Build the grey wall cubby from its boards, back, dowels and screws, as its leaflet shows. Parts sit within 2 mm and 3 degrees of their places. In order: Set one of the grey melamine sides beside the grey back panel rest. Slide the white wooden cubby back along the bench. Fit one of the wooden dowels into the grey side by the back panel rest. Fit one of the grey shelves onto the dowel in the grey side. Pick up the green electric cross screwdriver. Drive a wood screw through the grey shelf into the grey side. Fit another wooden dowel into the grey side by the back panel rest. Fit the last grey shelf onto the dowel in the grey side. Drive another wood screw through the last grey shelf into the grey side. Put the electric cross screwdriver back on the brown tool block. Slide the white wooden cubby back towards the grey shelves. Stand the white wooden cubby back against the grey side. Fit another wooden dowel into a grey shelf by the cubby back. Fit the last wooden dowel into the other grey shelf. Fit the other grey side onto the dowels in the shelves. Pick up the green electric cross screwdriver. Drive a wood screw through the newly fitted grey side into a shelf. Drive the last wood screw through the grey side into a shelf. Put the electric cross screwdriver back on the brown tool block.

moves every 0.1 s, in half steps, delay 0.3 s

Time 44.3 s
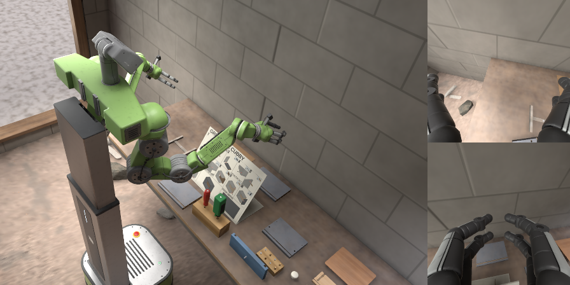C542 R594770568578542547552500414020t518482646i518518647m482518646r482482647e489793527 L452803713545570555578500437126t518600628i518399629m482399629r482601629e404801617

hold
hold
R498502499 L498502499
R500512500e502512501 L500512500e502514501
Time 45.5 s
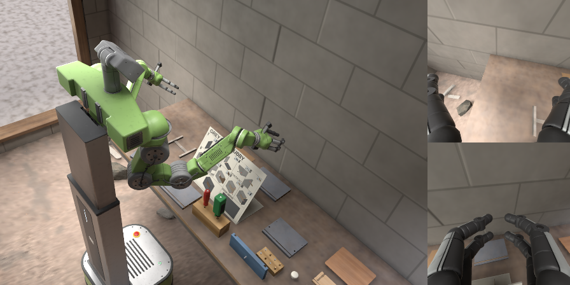C542 R595782568577543547552500414020t518482646i518518647m482518646r482482647e488804527 L453815713545571555578500437126t518600628i518399629m482399629r482601629e404812616

R498544499e502544501 L498542499e502544501
R498536499e503540500 L498538499e500542503
R498522499e507532501 L498524499e503532505
R497508497
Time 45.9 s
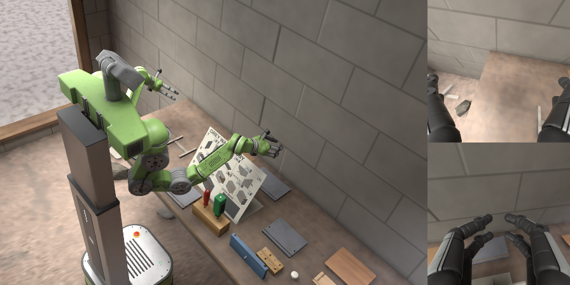C542 R595792568577543547552500414020t518482646i518518647m482518646r482482647e488814527 L453825713545571555578500437126t518600628i518399629m482399629r482601629e404821616

hold
hold
hold
hold
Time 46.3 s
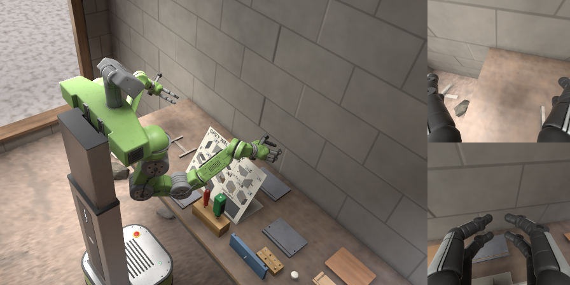C542 R595797568577543547552500414020t518482646i518518647m482518646r482482647e489820527 L453830713544571555578500437126t518600628i518399629m482399629r482601629e404828617

L530512481498512506500
L565522461495526512500
L584528451494534513500
L591530446495538512500
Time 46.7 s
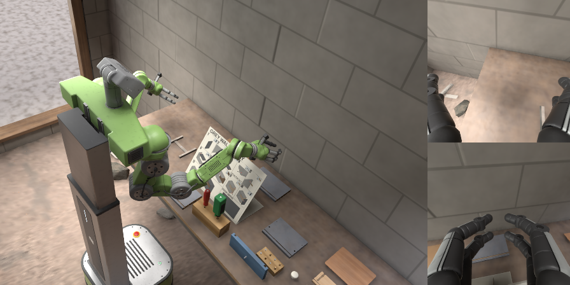C542 R595797568577543547552500414020t518482646i518518647m482518646r482482647e489820527 L453830713545571555578500437126t518600628i518399629m482399629r482601629e404828617

L594534443495540512500
L601534441495544512500
L606536438494546510500
L607538437493546508500
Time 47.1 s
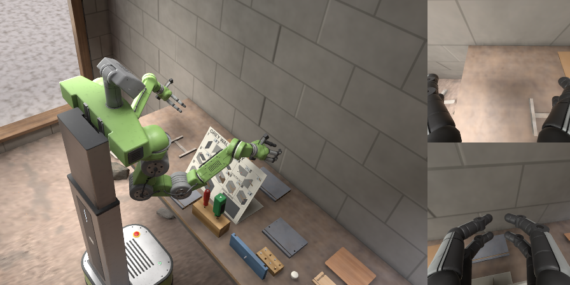C542 R595797568577543547552500414020t518482646i518518647m482518646r482482647e489820527 L470837703549577542561504421126t518600628i518399629m482399629r482601629e408827618

L607538437495548503500e547498522
Re504502501 L610538437495550503500e556500524
L610538437496550502500
L609536438496548499500
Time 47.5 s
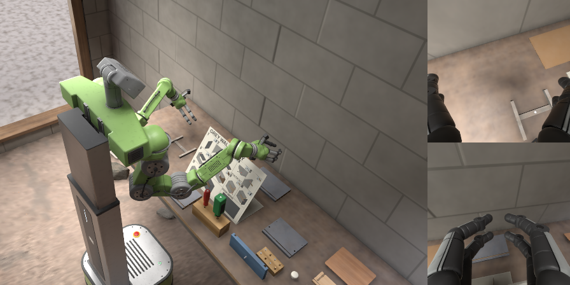C542 R595797568577543547552500414020t518482646i518518647m482518646r482482647e489820527 L494845689553582521531504405126t518600628i518399629m482399629r482601629e417825621

L606536438495546496500
L602534440495544493500
L596532443497542492500
L593532448498540490500
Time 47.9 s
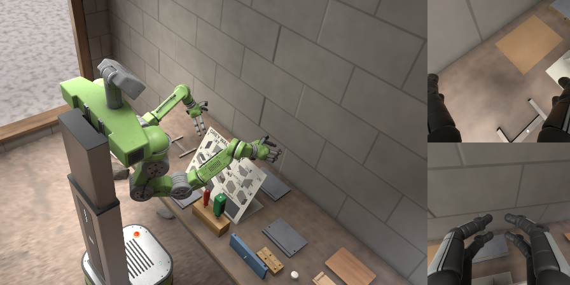C542 R595797568577543547552500414020t518482646i518518647m482518646r482482647e489821527 L518854675554584498494501400126t518600628i518399629m482399629r482601629e430824626

L586530452496538489500
L573524458495532490500
L542512476498516493500
R497498500 L511502494501504496500
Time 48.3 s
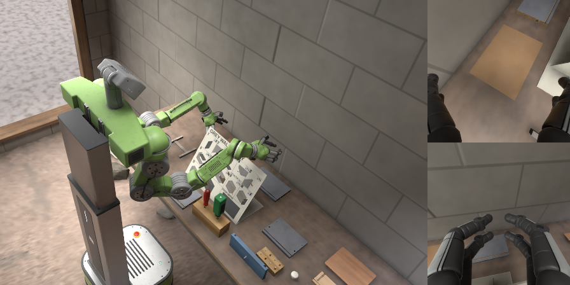C542 R595797568577543547552500414020t518482646i518518647m482518646r482482647e489821527 L540862662553582478463499407126t518600628i518399629m482399629r482601629e445819631

hold
hold
hold
hold
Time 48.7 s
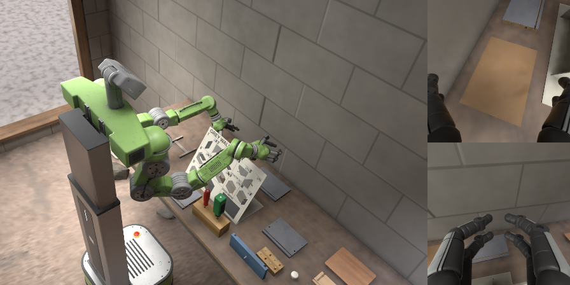C542 R596797568577543547552500414020t518482646i518518647m482518646r482482647e489821527 L551865656552579468449500414126t518600628i518399629m482399629r482601629e453815633

L499500502
L499500502
hold
hold
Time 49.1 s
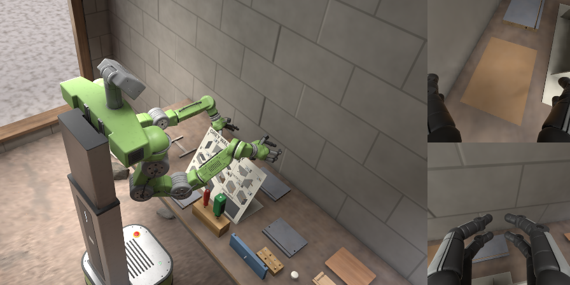C542 R596797568577543547552500414020t518482646i518518647m482518646r482482647e489821527 L551865656553579469449500414126t518600628i518399629m482399629r482601629e453815633

L497498500
hold
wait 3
L503522497
L510548495
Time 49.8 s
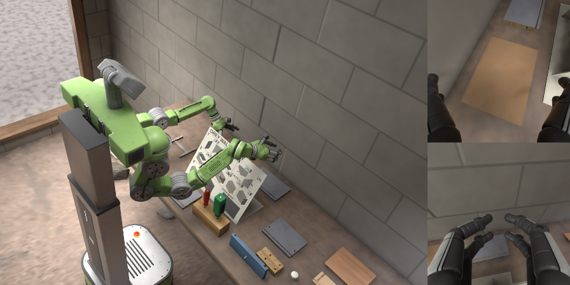C542 R596797568577543547552500414020t518482646i518518647m482518646r482482647e489821527 L551865656553579469449500414126t518600628i518399629m482399629r482601629e453815633

L512556495
L512550495
L505540497
L500530497
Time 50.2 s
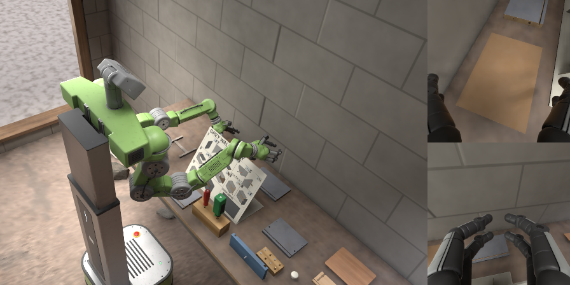C542 R595797568577543547552500414020t518482646i518518647m482518646r482482647e489821527 L553872656553579469449500414126t518600628i518399629m482399629r482601629e454816634

L497516497
hold
L497498500
hold
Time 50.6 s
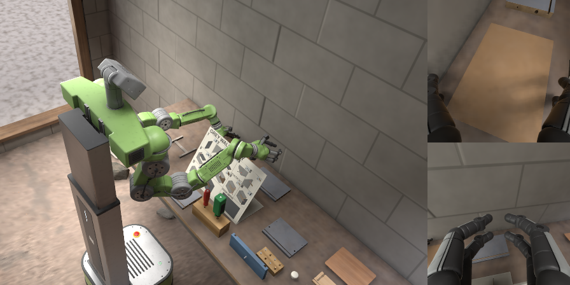C542 R596797568577543547552500414020t518482646i518518647m482518646r482482647e489821527 L554881655553579469449500414126t518600628i518399629m482399629r482601629e457816634

Lt500497502i500502501m500502501r500498501
L496498499498498499500t500492507i500509505m500509505r500491505
Lt500488510i500512507m500512507r500488507
Lt500488510i500512508m500513508r500488508
Lt500488509i500512508m500512509r500488509
Lt500495503i500506504m500512508r500489508
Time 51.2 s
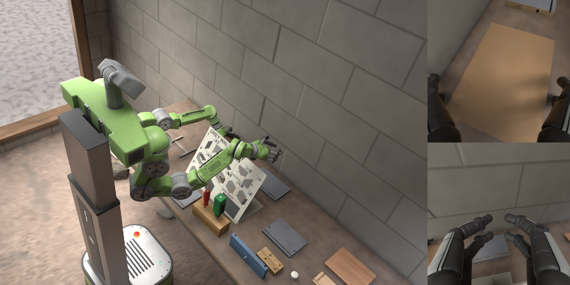C542 R596797568577543547552500414020t518482646i518518647m482518646r482482647e489821527 L554881655553579469450500414126t518597630i518402631m482401631r482599631e457817634

Lt500496503i500506504m500509506r500504497
Lt500501499i500501500m500506503r500506495
Lt500498501i500506503m500511506r500501499
Lt500496501i500507503m500513506r500497502
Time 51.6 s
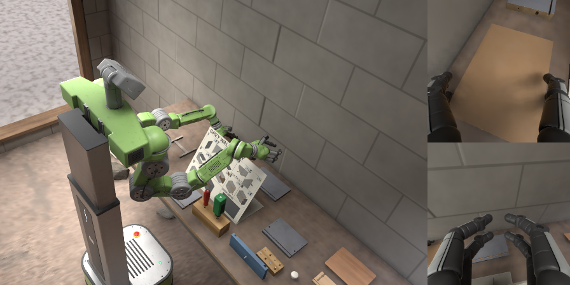C542 R595797568577543547552500414020t518482646i518518647m482518646r482482647e489821527 L554880656554578469450500413126t518583642i518415640m482409637r482591637e456817634

Li500507504m500514507r500495504
Lt500497501i500505502
Lr500496502
Lt500497502i500503502m500514507r500494503
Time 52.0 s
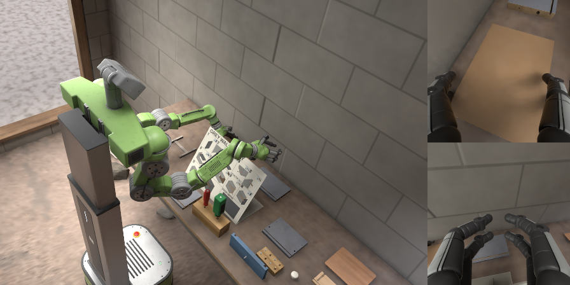C542 R595797568577543547552500414020t518482646i518518647m482518646r482482647e489821527 L554880656554579470450501413126t518581642i518420643m482411638r482594634e456817634

Li500502501
Li500503501m500515507r500494503
Lt500498501r500494503
hold
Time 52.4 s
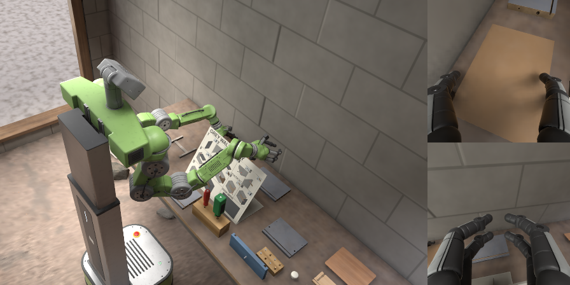C542 R595797568577543547552500414020t518482646i518518647m482518646r482482647e489821527 L555880656554579470450501413126t518577644i518426645m482413639r482593635e456817634

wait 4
L483508504
L470506514
L460508521
L458508524t500498501i500503502m500514507r500492504
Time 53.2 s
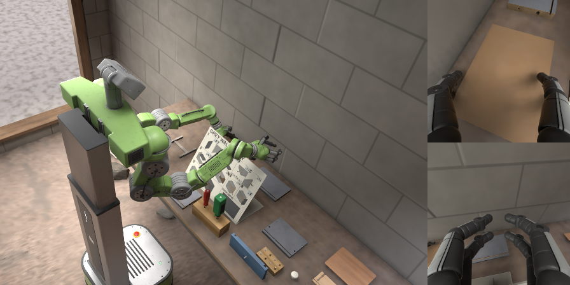C542 R595797568577543547552500414020t518482646i518518647m482518646r482482647e489821527 L554880656554578470450501413126t518574645i518428646m482413639r482592635e456817634

L454510526t500506498i500491497m500502502r500491507
L452512528r500490507
L451512529t500506497r500489507
L449512532r500486508
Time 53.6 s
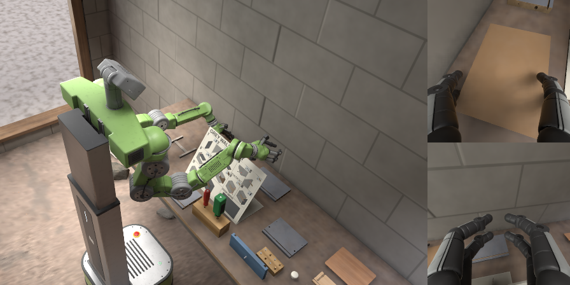C542 R596797568577543547552500414020t518482646i518518647m482518646r482482647e489821527 L548879661555578470450502414126t518574646i518429647m482420643r482589636e452819635

L446512538r500486508
L444512544r500486508
L440512548m500504502r500485507
L435512555
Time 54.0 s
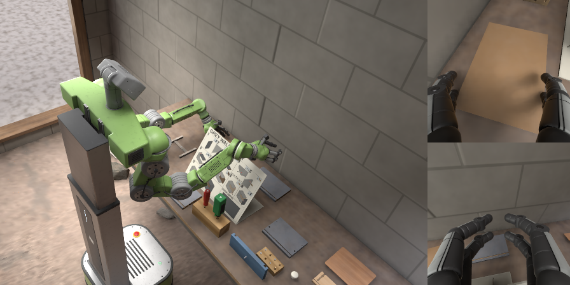C542 R596797568577543547552500414020t518482646i518518647m482518646r482482647e489821527 L539879667554578469450500413126t518580643i518420643m482417642r482585641e446821637

L435512557m500505502
L436514556m500505502r500486505
L437514554m500506502
L437514554
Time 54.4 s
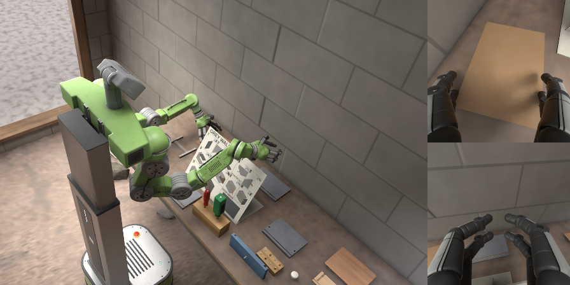C542 R596797568577543547552500414020t518482646i518518647m482518646r482482647e489821527 L527878678554578468451499413126t518581643i518420643m482417642r482582643e441822641

L439514553m500506503
L441514550503500500500
L444514550503498500500m500506503
L447514547m500507503
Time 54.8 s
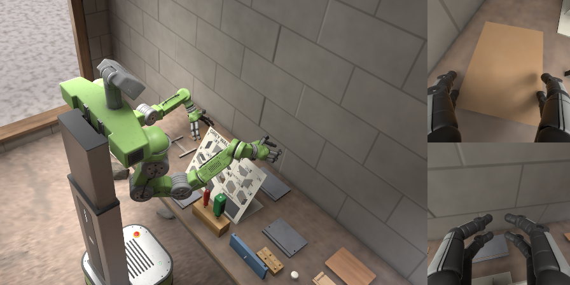C542 R596797568577543547552500414020t518482646i518518647m482518646r482482647e489821527 L515878689554578468451499413126t518580643i518420643m482418642r482580643e436820647

L448514542503498500500
L454514535
L470514522m500507503
hold
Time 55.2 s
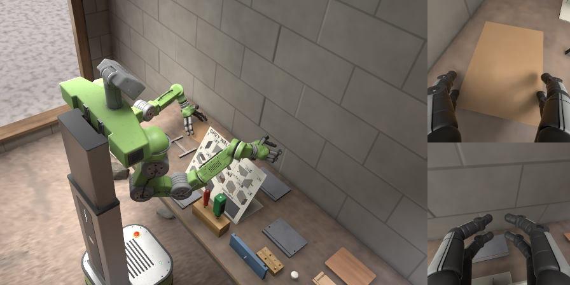C542 R595797568577543547552500414020t518482646i518518647m482518646r482482647e489821527 L505878700554578470452499412126t518580643i518420643m482418642r482580643e432818653

L492514501
hold
Lm500507503
hold
hold
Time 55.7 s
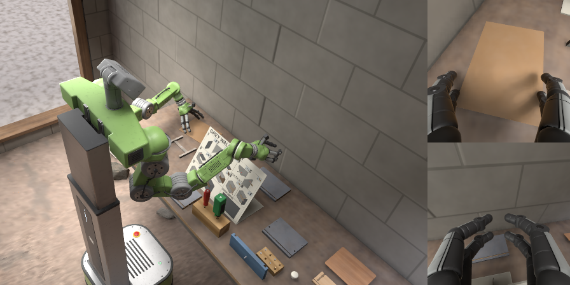C542 R596797568577543547552500414020t518482646i518518647m482518646r482482647e489821527 L501878704555578470453499412126t518580643i518420643m482419643r482581643e430817656

hold
Lr500487504
Lt500502499i500497498m500505502r500489503
L493504499t500508495i500492494m500498498r500496499
L494492498t500513490i500486490m500490492r500505495
L501486493501504498500t500511491m500488491r500509494
L509484487501506498500m500489493r500513493
L518492479500510500500r500511495
L525498471500514500500
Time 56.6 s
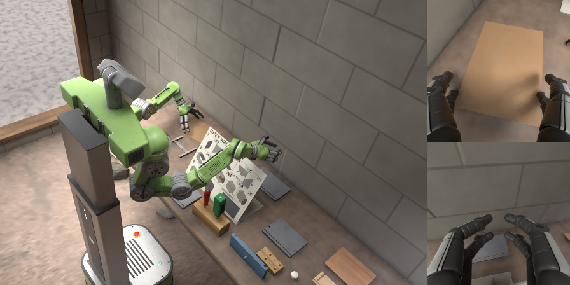C542 R596797568577543547552500414020t518482646i518518647m482518646r482482647e490821527 L500878703554579470453499412126t518588638i518413638m482416640r482579641e429817655

L527502468500514500500r500504498
L526504470500514500500r500501499
L516500482
L502498491500504500500
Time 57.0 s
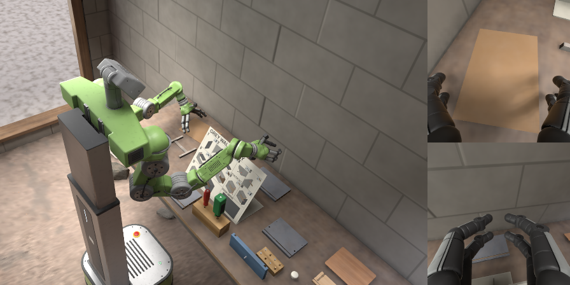C542 R595797568577543547552500414020t518482646i518518647m482518646r482482647e489821527 L504876700552578467447500415126t518594632i518407634m482405633r482594634e432816655

L497498497
L498498499501500498500
hold
hold
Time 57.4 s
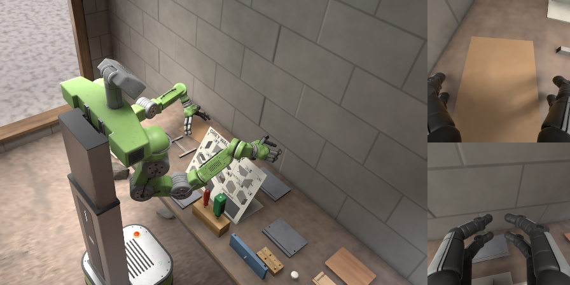C542 R596797568577543547552500414020t518482646i518518647m482518646r482482647e489821527 L508877695550579463441499419126t518594632i518407634m482405633r482594633e435815654

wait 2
L497496497
L498496496
L498498496
hold
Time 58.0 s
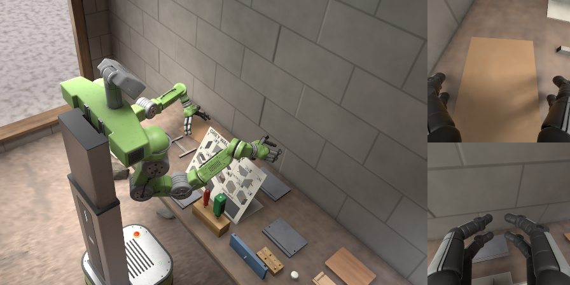C542 R595797568577543547552500414020t518482646i518518647m482518646r482482647e489821527 L508877695550578463441500419126t518594632i518407634m482405633r482594633e435815654

hold
hold
hold
hold
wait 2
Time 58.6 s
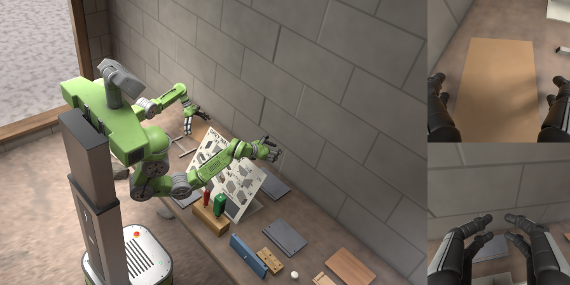C542 R595797568577543547552500414020t518482646i518518647m482518646r482482647e489821527 L508877695550578463441500419126t518594632i518407634m482405633r482594633e435815654

L498506499
L500512497
L498514496
L498514499
L498510499
hold
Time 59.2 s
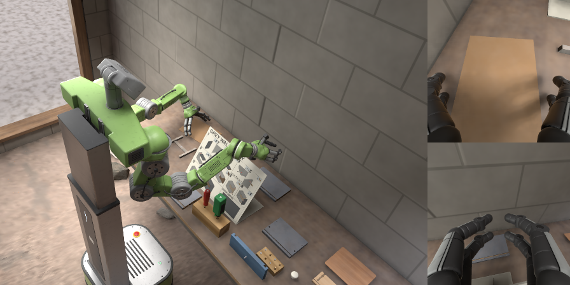C542 R595797568577543547552500414020t518482646i518518647m482518646r482482647e489821527 L508879695550578463441500419126t518594632i518407634m482405633r482594633e435815654

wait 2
Lt500496504i500506504m500506504r500495504
Lt500491508m500511508
Lt500491507r500494504
Lt500495503i500505503m500509506r500490506
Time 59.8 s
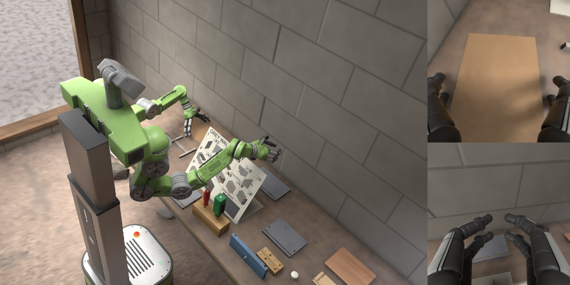C542 R595797568577543547552500414020t518482646i518518647m482518646r482482647e489821527 L508880695550579463441500419126t518594632i518407634m482405633r482594633e435816654

Lt500498501i500504503
Lt500497502i500505503m500501499r500497501
L498504496t500493504i500508505m500505502r500493504
Li500508504m500506502r500492504
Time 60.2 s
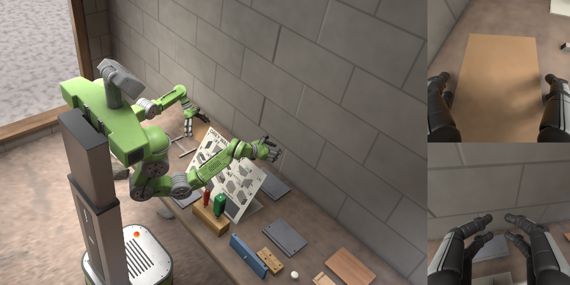C542 R595797568577543547552500414020t518482646i518518647m482518646r482482647e489821527 L508880695550579464441501419126t518585640i518412638m482409637r482592635e435816654

Lm500506503
Li500504501m500506503r500492504
Li500502501m500506503
Lt500506497i500493497m500506505r500494505
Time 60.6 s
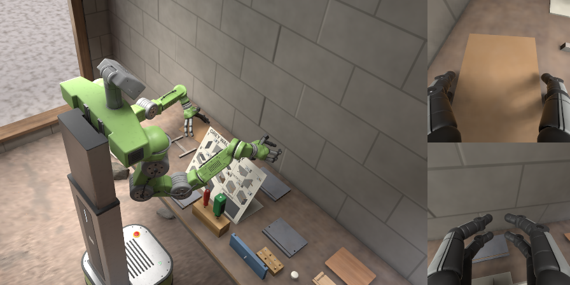C542 R595797568577543547552500414020t518482646i518518647m482518646r482482647e489821527 L508880695550579464441500419126t518579643i518420642m482410636r482591636e435816654

Lm500507505r500493505
Lm500508506r500492506
Lm500508505r500491506
Lm500509506r500489507
